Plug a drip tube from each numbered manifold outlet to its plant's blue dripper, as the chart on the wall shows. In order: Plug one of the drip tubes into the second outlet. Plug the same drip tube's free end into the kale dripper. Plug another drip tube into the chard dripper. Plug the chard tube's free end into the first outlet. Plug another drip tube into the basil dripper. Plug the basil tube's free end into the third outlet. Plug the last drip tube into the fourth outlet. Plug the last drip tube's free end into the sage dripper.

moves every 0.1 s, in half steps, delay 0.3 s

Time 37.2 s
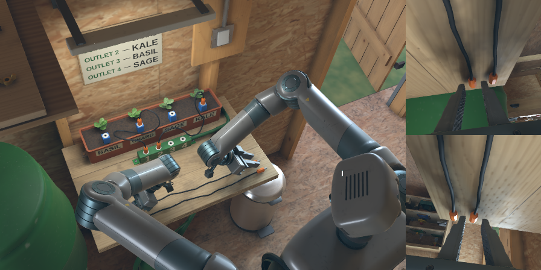C552 R570828474568565535454500589030e587734477 L442828412432565465545499411031e451737375

hold
hold
hold
hold
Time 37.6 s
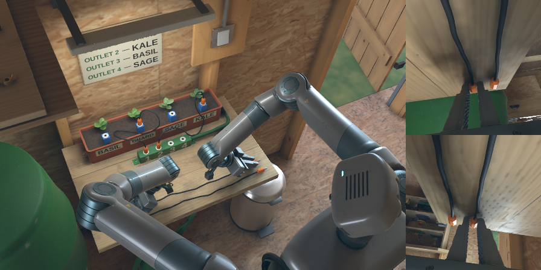C552 R570829474568564535454500589014e587735476 L442829411432564465546499411015e451737375

hold
R486476503499506516500 L501472514514494491500
R470452505497510530500e537446523 L497448528525488481500e475452467
R454434508496516542500e551430526 L494424544535482475500e466438455
R444432506494516546500 L494416552537480471500
R436436509494518548500 L494414562537480471500
R428442511494516548500 L491416570537482471500
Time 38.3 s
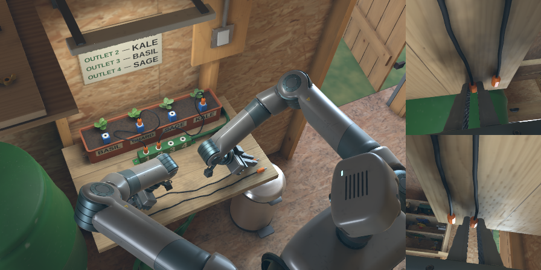C552 R567825475563571533457497590014e592728479 L442825414437571468549504413015e448732371

R420446513494518548500 L489418576537482471500
R416452513494516546500 L489420578539482470500
R412456513494516546500 L489422582539480470500
R410462514494516548500 L487424585539480470500
